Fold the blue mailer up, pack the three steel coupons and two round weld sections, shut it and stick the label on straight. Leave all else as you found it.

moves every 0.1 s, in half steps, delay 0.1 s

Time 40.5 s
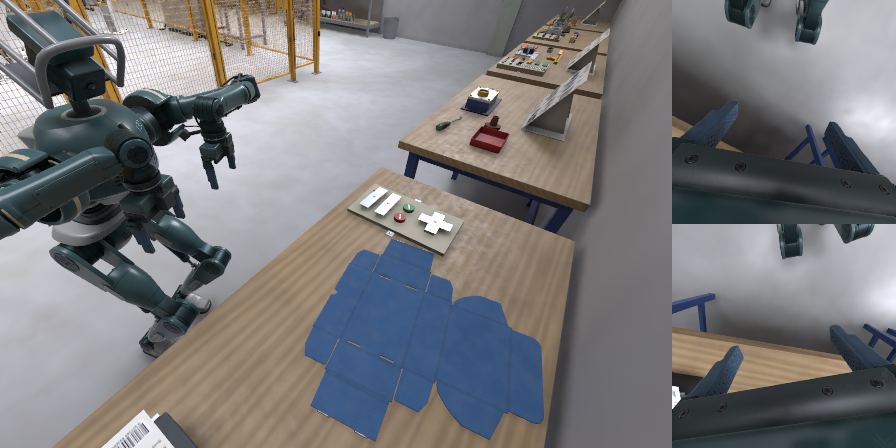C541 R404626383499600501519500598110e356584326 L416634457500600499520501598110e424592530

hold
R500494500 L500494500
R500482500e500482500 L500482500e500482500
R500466500e500464500 L500466500e500464500
R500454500e500454500 L500454500e500454500
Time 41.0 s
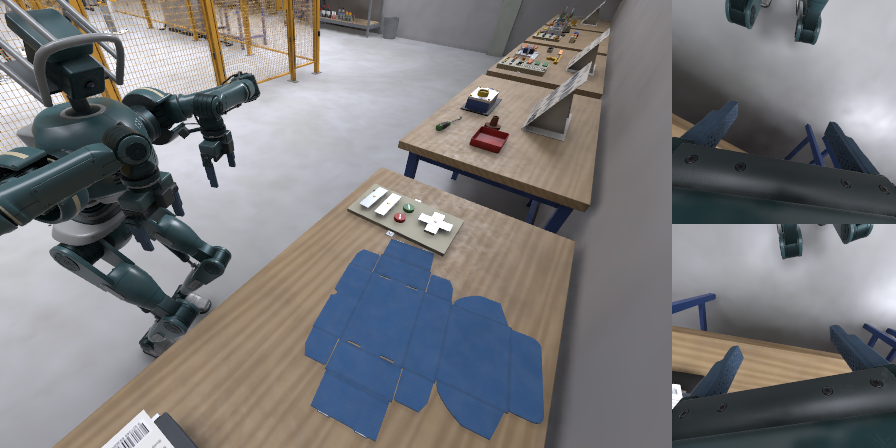C541 R405622383499600501519500598110e356580326 L416630457500600499520501598110e424588530

R500446500e501454502 L500446500e499452498
R500450500e501456502 L500450500e499454498
R500458500e500458500 L500458500e500460500
R500462500e500460500 L500462500e500460500
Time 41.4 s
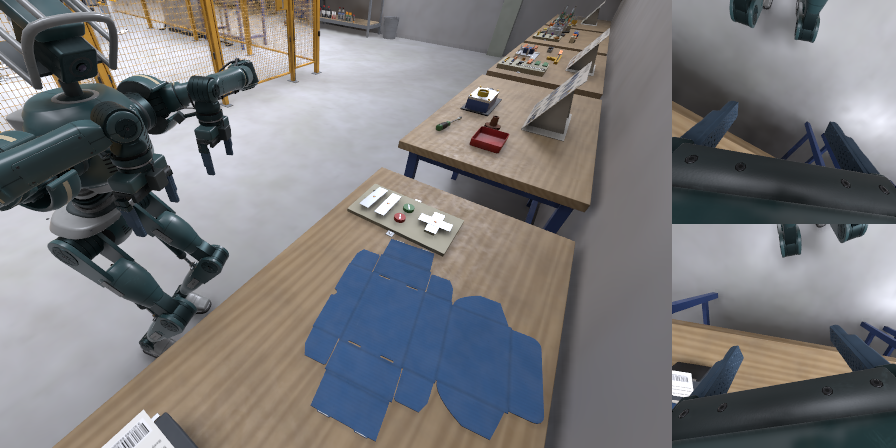C541 R405611383499600500519500598110e356570327 L416620457500600499520501598110e424578530

R500464500e500462500 L500464500e500462500
R500472500e499466498 L500472500e501466502
Re499480498 Le503480501
hold
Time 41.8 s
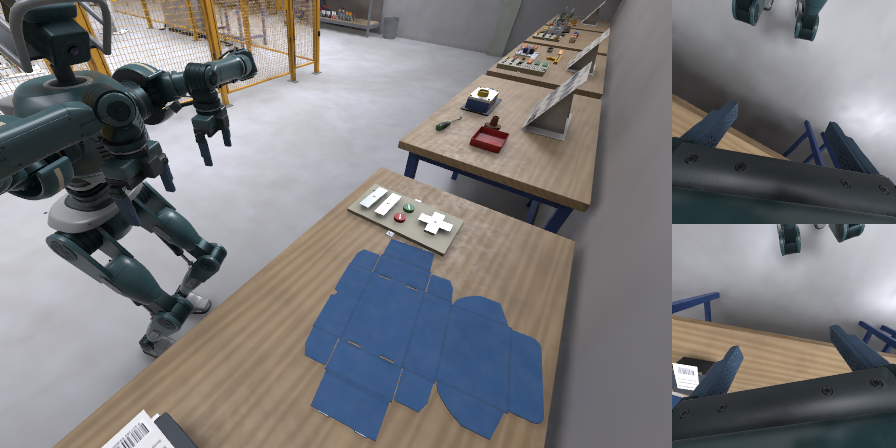C541 R405605383499600501519500598110e356564326 L416614457500600499520501598110e424572530

hold
R500498500
hold
B501500500
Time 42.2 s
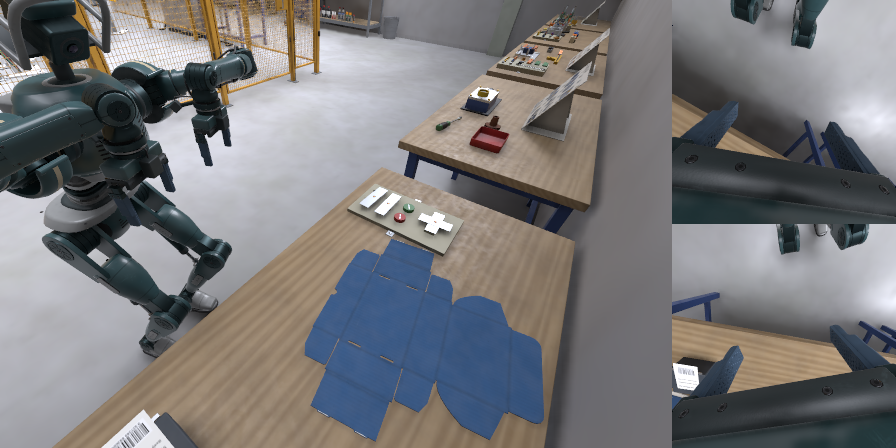C541 R404605383499600501520500598110e356563326 L416614457500600499520501598110e424571530

B507499497
B517498492
B528496487
B539495483
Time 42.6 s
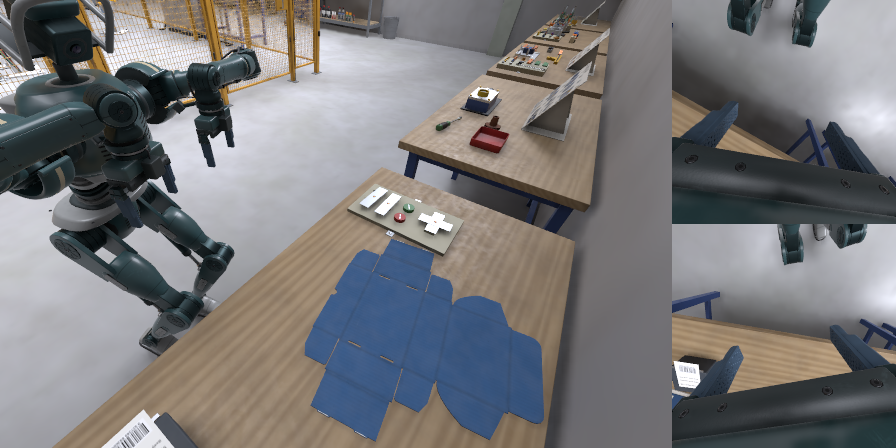C541 R409605379500600500522500598110e360563324 L422614453500600499522501598110e432571526

B548494479
B556493476
B561492474
B564491472
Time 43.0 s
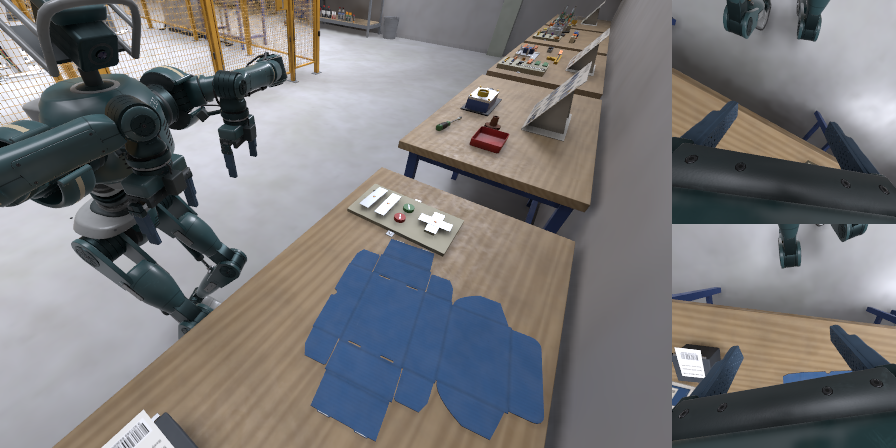C541 R423605368500600500527500596110e369563317 L441614441500600499527501596110e451571516

B566490471
B565490471
B563491472
B558492474
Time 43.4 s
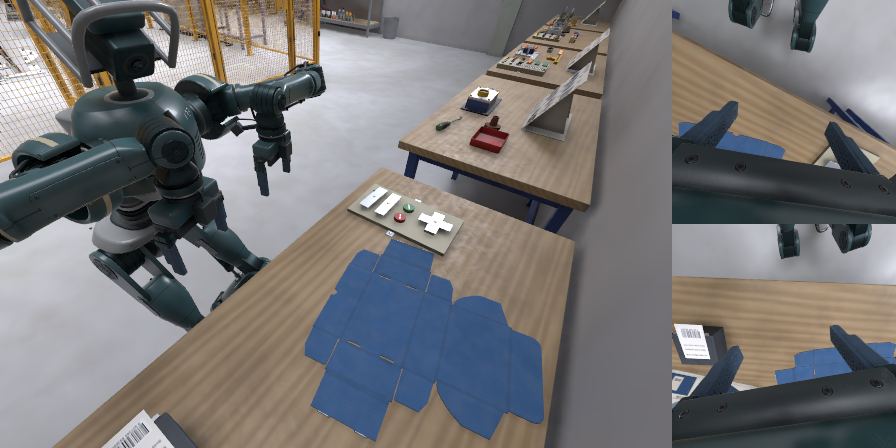C541 R443605350499600501536500593110e384563304 L467614421500600499536501593110e483571495

B552493477
B544494480
B534496485
B523497490
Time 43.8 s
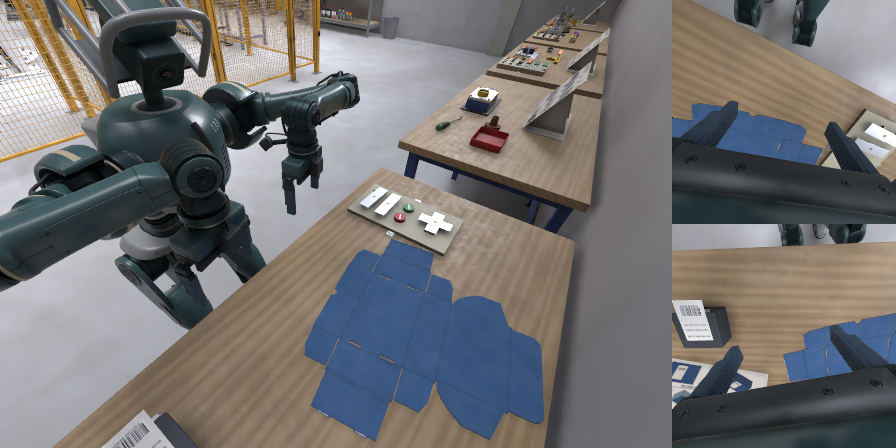C541 R456606335499600501542500591110e395563293 L485614404500600499542501591110e507571476

B513499494
hold
hold
hold
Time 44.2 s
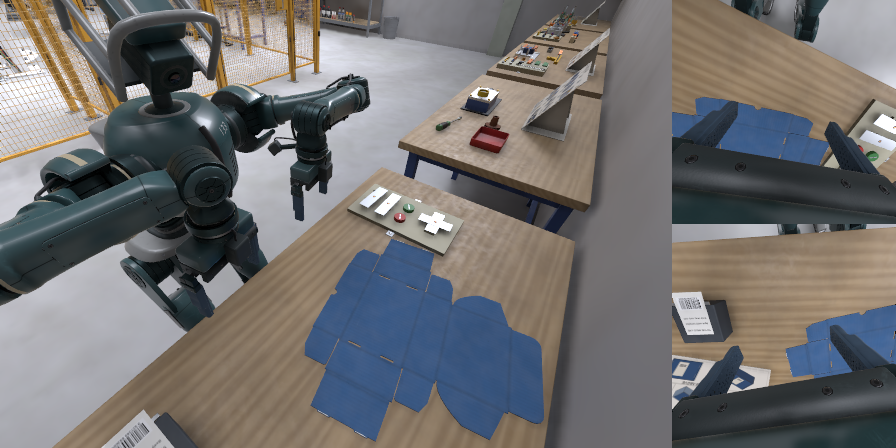C541 R459605332499600501543500590110e398563289 L488614401500600499543501590110e514571471

hold
hold
hold
hold
hold
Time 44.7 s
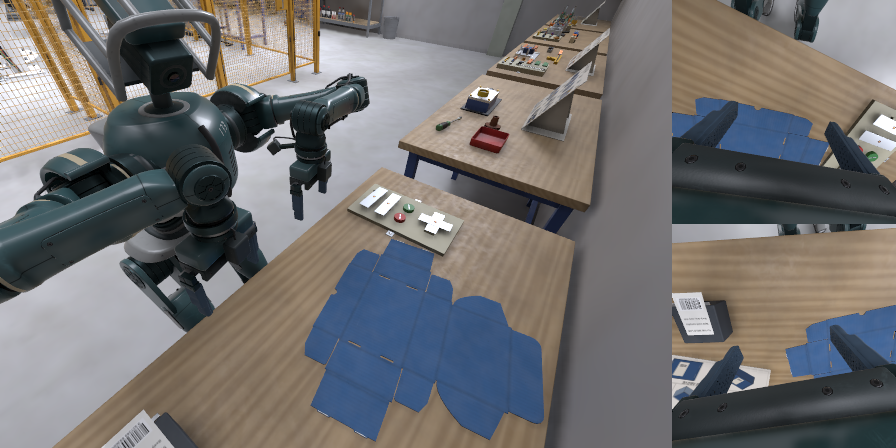C541 R459605332499600501543500590110e398563289 L488614401500600499543501590110e514571471

L496502498499500503500
L490504492498498508500
L484506487496496515500e500500500
L476506482493494519500e499496503
L470506477491490526500e499500503
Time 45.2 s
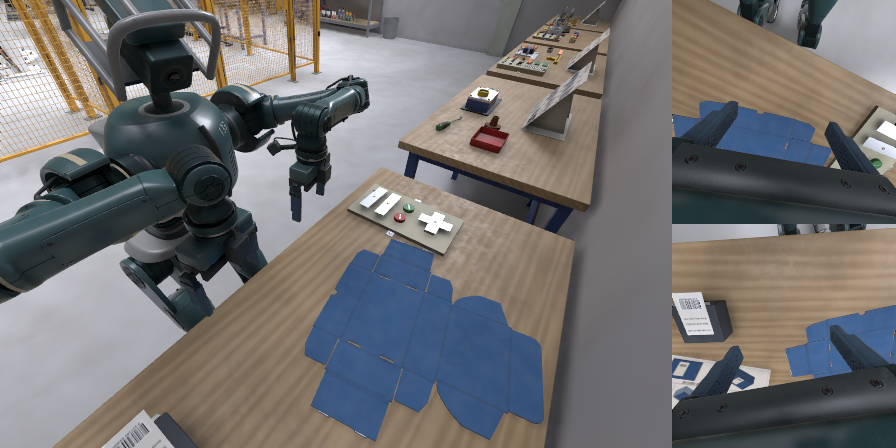C541 R459605332499600501543500590110e398563289 L486615399492600497541506591110e514571470

L466504467490486531500e501504502
L464502461488482537500e500502500
L460496455486480541500e501504502
L463488445484474544500e501504502
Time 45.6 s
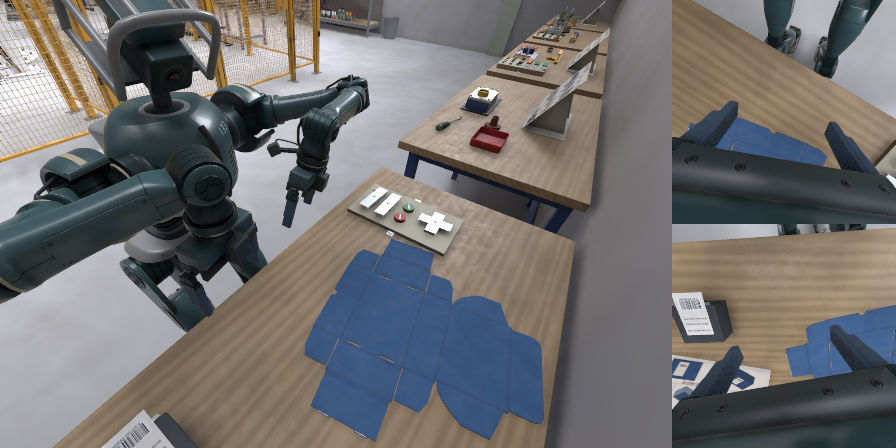C541 R459605332499600501543500590110e398563289 L478615392469594487527522594110e514572470

L469482436482468548500e501506502
L481476429481462551500e501506504
L497468420481454554500e501506504
L517462414481446554500e501506504
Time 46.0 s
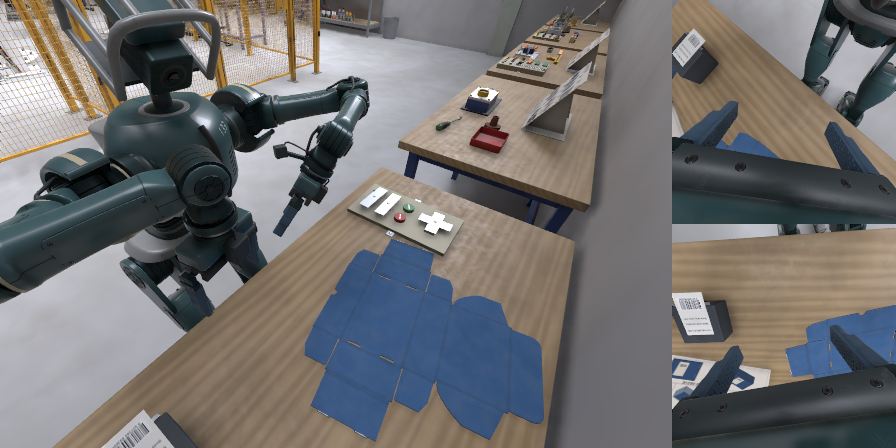C541 R459605332499600501543500590110e398563289 L472611377443575465493537592110e514573470

L541462410481440554500e501504504
L570464407482432556500e501506502
L601468410482426553500e502510503
L631480422486420551500e502510506
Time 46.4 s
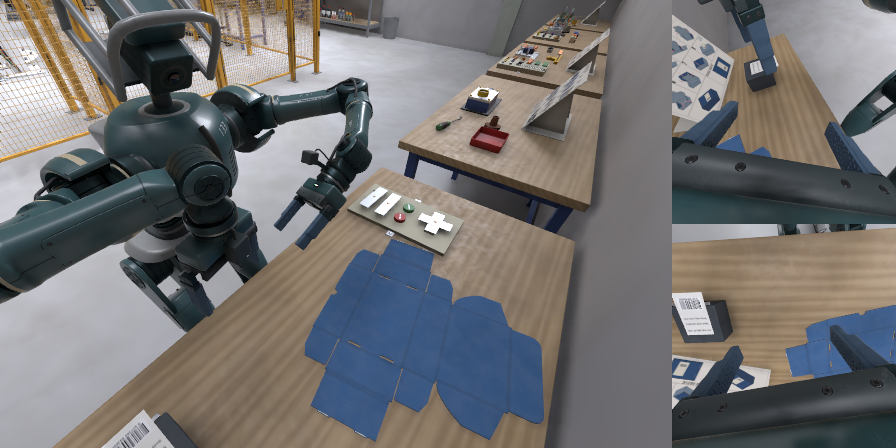C541 R459605332500600501543500590110e398563289 L480603360441547435445536575110e515573471

L659494439489414548500e501506504
L682510459492410546500e501508504
L700512482492406546500e501508502
L708496498487404549500
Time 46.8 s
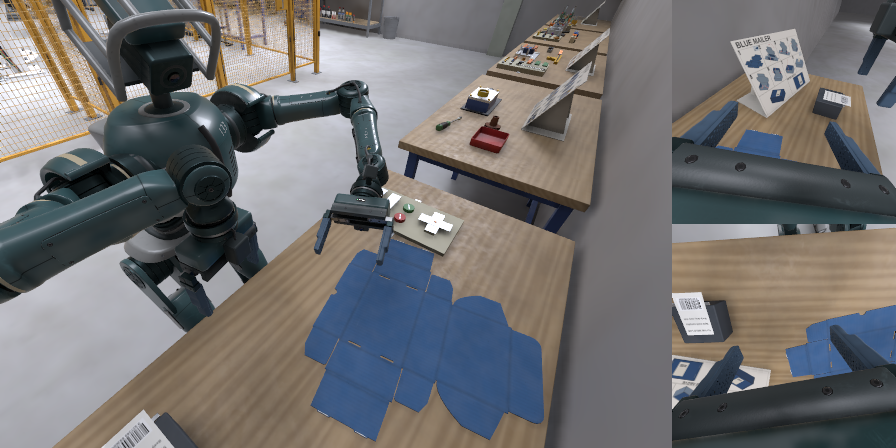C541 R459605332499600501543500590110e398563289 L513601346479525406404511525110e515575471

L710476515480402557500
L702474535476402562500e502514489
L684492562476406564500e504520488
L661518582480410567500e503524491
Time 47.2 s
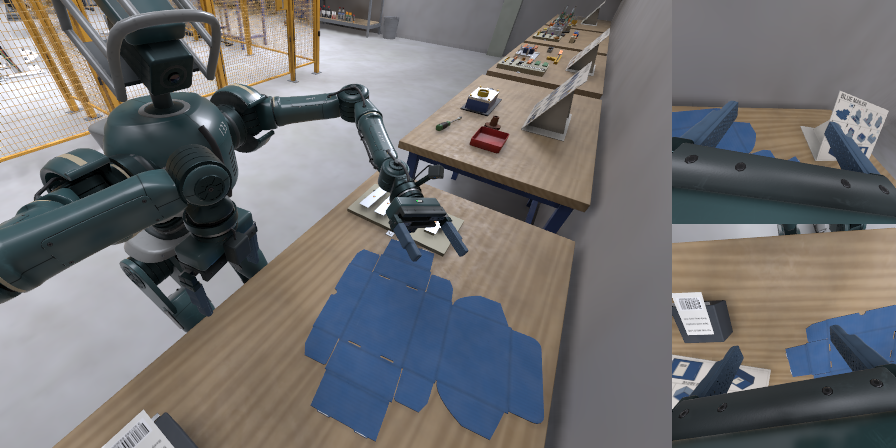C541 R459605332499600501543500590110e398563289 L562598351545519412421462452110e516578469

L633540594482414567500e502520489
L599560597485420568500e503518483
L566570595487426567500e501514487
L537574591490434564500e503514486
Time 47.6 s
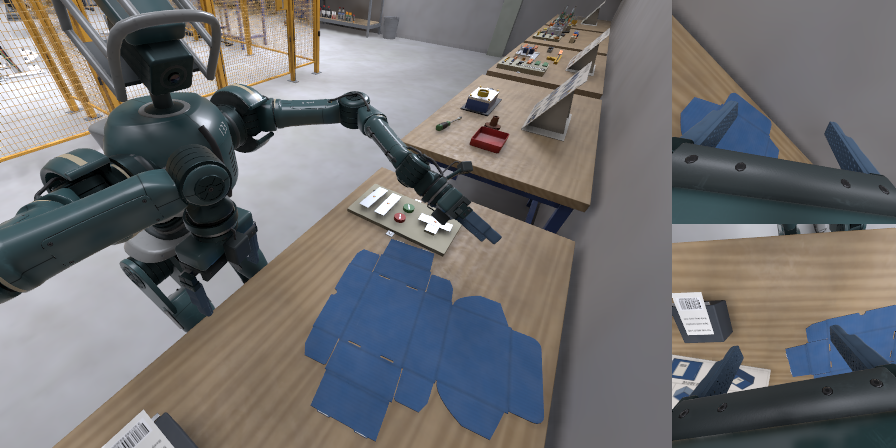C541 R459605332499600501543500590110e398563289 L588608370574542447489430429110e516582467

L513576580494442562500e501514487
L494572569495450561500e501514487
L479564558496458555500
L470554549497464550500
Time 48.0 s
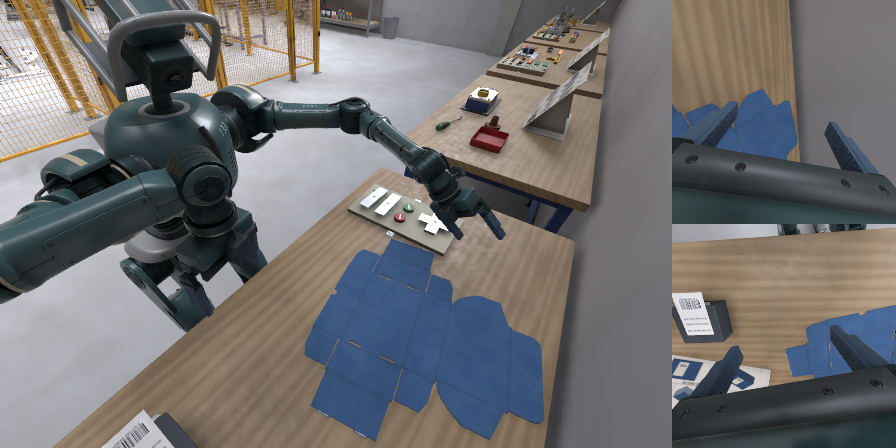C541 R459605332499600501543500590110e398563289 L591623385565570471543434438110e516584465

L466544540498470544500
L466536528500476539500
L467528520500480532500
L472518516500486524500
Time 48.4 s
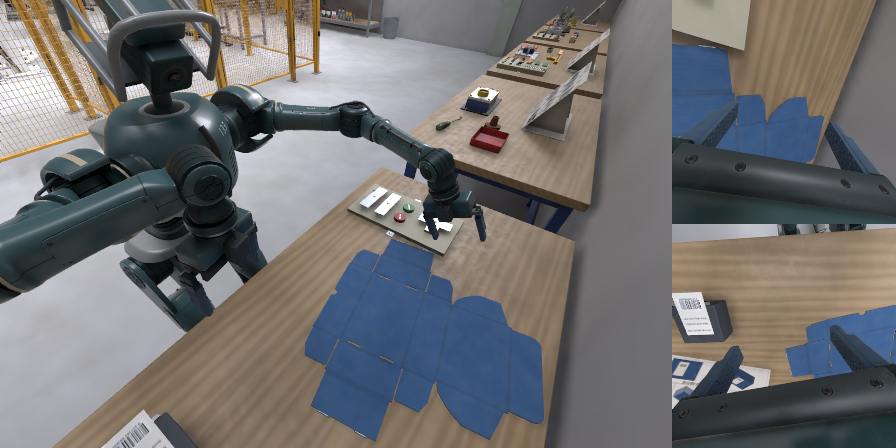C541 R459605332499600501543500590110e398563289 L583634394541590483577456454110e516587463

L481512511501490519500
L490506507501494512500
hold
L498500501
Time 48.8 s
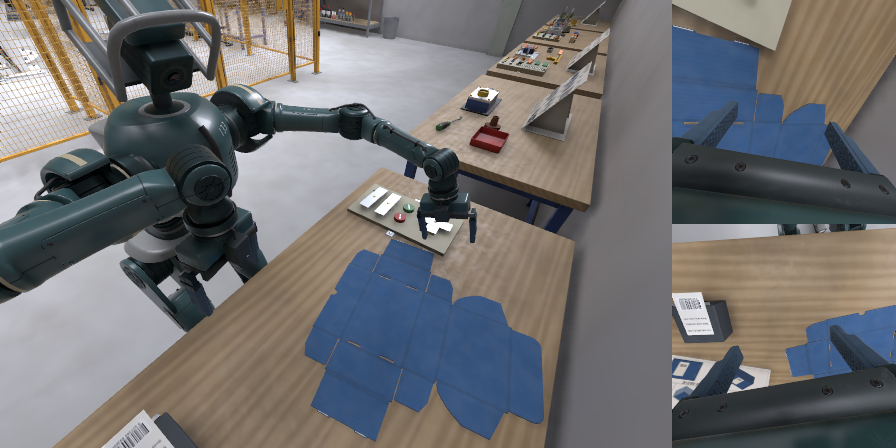C541 R459605332499600501543500590110e398563289 L580636396531594485585466459110e516588463

hold
hold
hold
R501500502
R504502507504504499500
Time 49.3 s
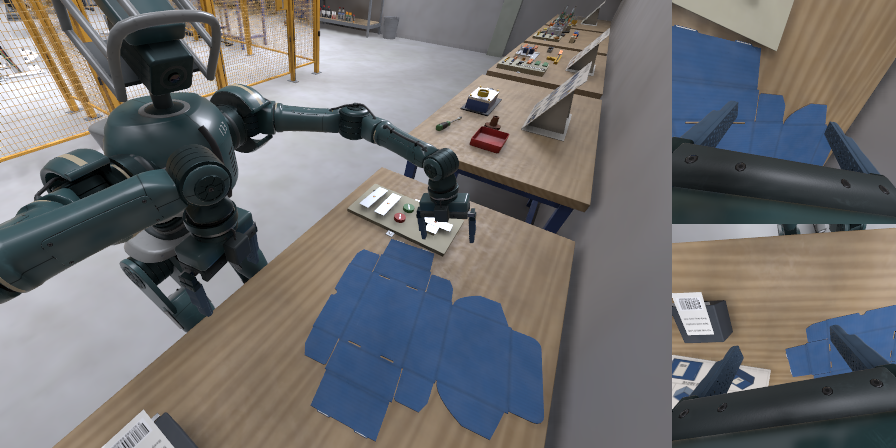C541 R459605332499600501543500590110e398563289 L579636396531594485585466459110e516588463

R508502512509510499500
R512502518513514498500
R518502527518520498500
R525504534523526499500
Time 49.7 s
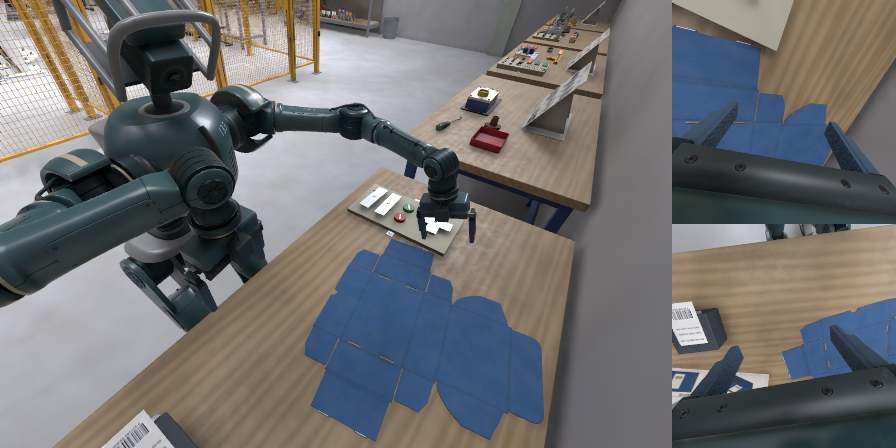C541 R461606335501600508550493586110e399564289 L579636396531594485585466459110e516588463

R528502539529530500500
R535498544532536500500
R538494549537542502500
R545490552542546505500
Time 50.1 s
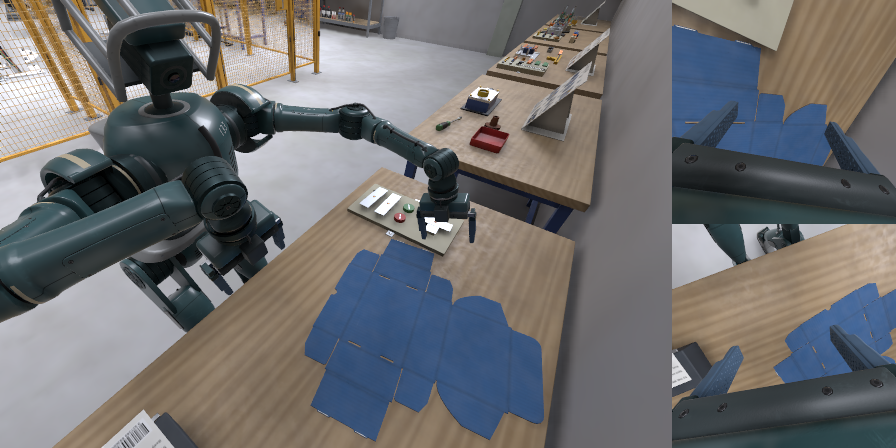C541 R469605346506595532573474563110e402566289 L579636396531594485585466459110e516588463

R552484552548552511500
R559478552553558515500
R567470549558562519500
R575464544562566524500
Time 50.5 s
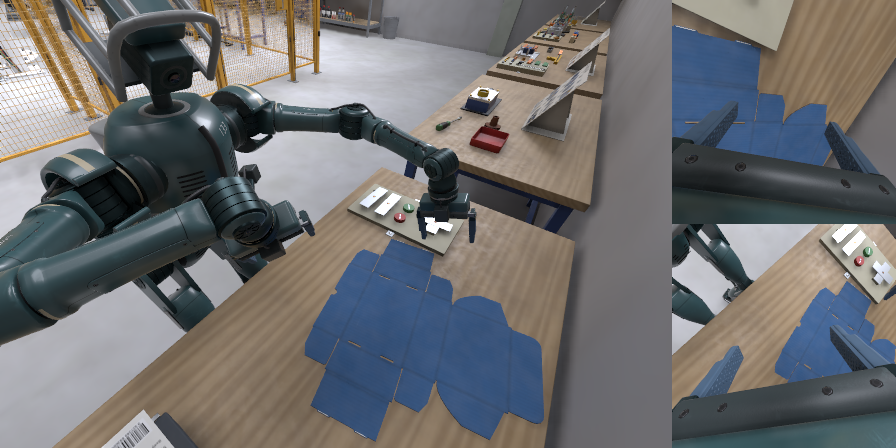C541 R481601357516577561594468515110e406570289 L579636396531594485585466459110e516588463

R583458534566568530500
R590454519572570536500
R597454505578572541500e518536498
R604454486584572547500e518542498
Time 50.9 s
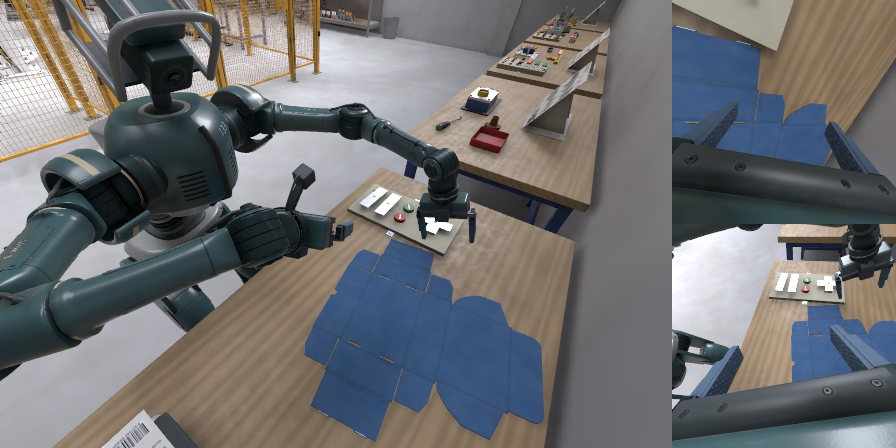C541 R501591361538546580590503456110e411575289 L579636396531594485585466459110e516587463

R609458465589572551500e519542499
R615466445596572553500
R617474424602572552500
R620478410597568541500
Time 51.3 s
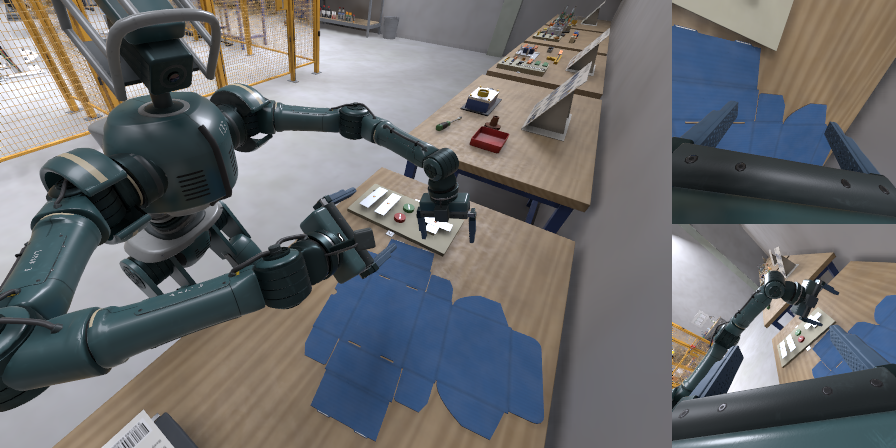C541 R522584353564515575553562442110e414581289 L579636396531594485585466459110e516587463

R616484410578564527500e536516514
R607496416558564519500e541498518
R596512414544566519500e541496518
R581538409537566523500e541496521
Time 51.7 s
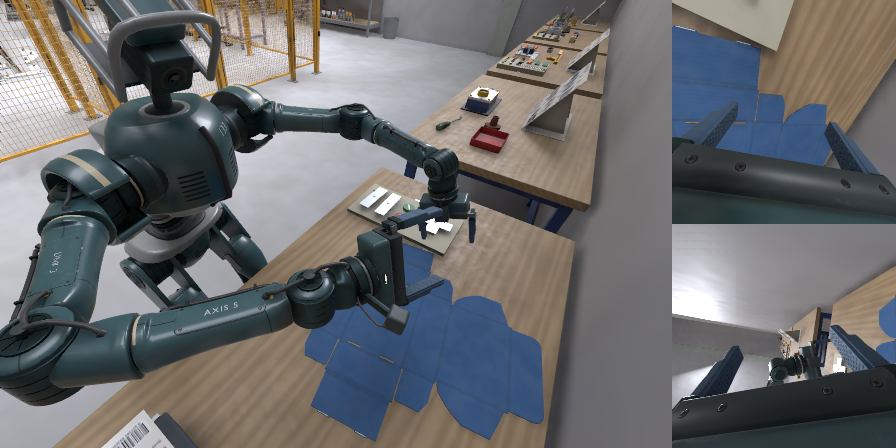C541 R546582334591498541515594471110e421585292 L579636396531594485585466459110e516588463

R571572402533568535500e546498525
R549590412530564540500e544496526
R525598426523560545500e542492527
R500598432518556548500e536494524 L500500500
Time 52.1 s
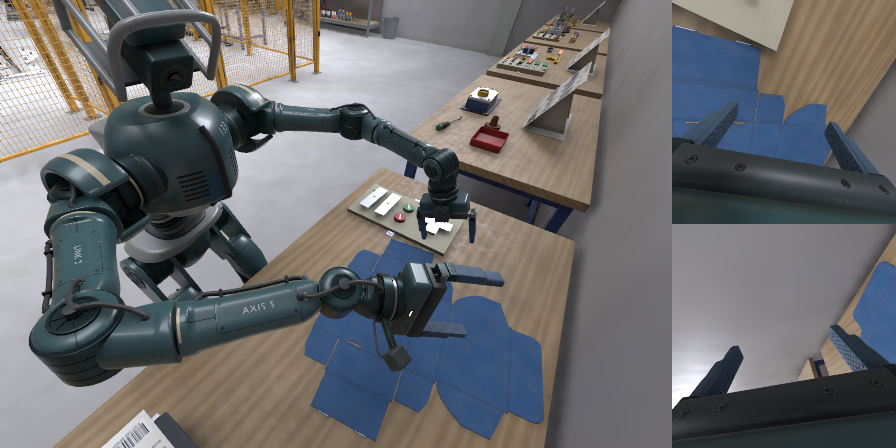C541 R559601313597523492476597498110e433584298 L579636396531594485585466459110e516588463

R481588433512552547500e532492522
R464572432507548546500e521490517
R453556437503546544500e521490517
R445550448503542544500e514494514
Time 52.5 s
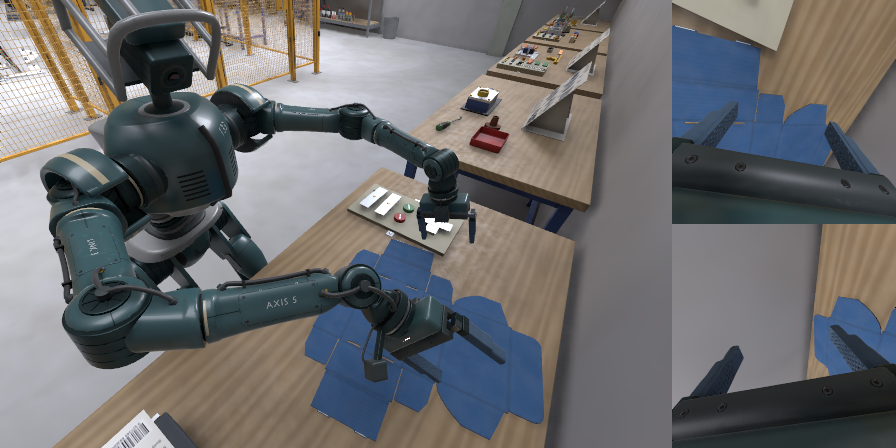C541 R552617299575555463448583518110e438582302 L580636396531594485585466459110e516588463

R439546459505536543500
R435540471505532543500
R434534481506528542500
R434530491508522540500
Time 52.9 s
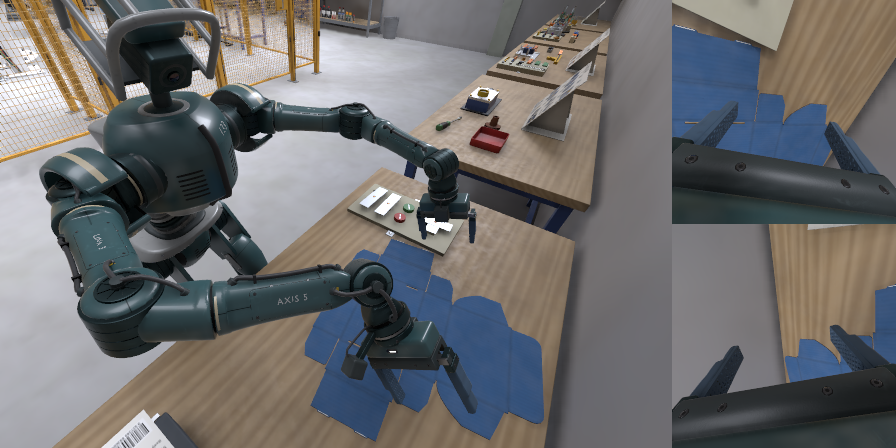C541 R540625293547574452432566534110e440581304 L580636396531594485585466459110e516587463

R444530506516514538500
R467530522523500530500
R493530533528488517500
R512524535528484505500
